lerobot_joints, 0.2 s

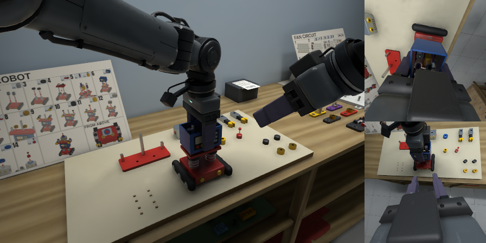R joints -52 23 -54 111 40 -6 -9, 74 -44 253, 65 27 -71, 38 -92 0, 38. L joints -6 13 -51 87 -13 -73 -16, 227 31 126, 0 0 -100, -99 -17 0, 62. Torso joints 760. Base. Camera -219 195 430, 85 -23 -47, -28 -96 -4
{"right_j1.pos": -52.3, "right_j2.pos": 23.0, "right_j3.pos": -53.6, "right_j4.pos": 111.2, "right_j5.pos": 40.2, "right_j6.pos": -5.6, "right_j7.pos": -8.9, "right_grip.pos": 40, "left_j1.pos": -5.7, "left_j2.pos": 13.3, "left_j3.pos": -50.9, "left_j4.pos": 87.5, "left_j5.pos": -12.8, "left_j6.pos": -73.0, "left_j7.pos": -16.0, "left_grip.pos": 66, "t1.pos": 759.9, "forward.pos": 0.0, "left.pos": 0.0, "turn_left.pos": 0.0}

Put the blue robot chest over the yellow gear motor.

{"right_j1.pos": -52.3, "right_j2.pos": 23.0, "right_j3.pos": -53.6, "right_j4.pos": 111.3, "right_j5.pos": 40.2, "right_j6.pos": -5.8, "right_j7.pos": -8.9, "right_grip.pos": 40, "left_j1.pos": -5.4, "left_j2.pos": 13.1, "left_j3.pos": -51.2, "left_j4.pos": 86.3, "left_j5.pos": -12.5, "left_j6.pos": -72.2, "left_j7.pos": -15.9, "left_grip.pos": 56, "t1.pos": 759.9, "forward.pos": 0.0, "left.pos": -0.1, "turn_left.pos": 0.0}
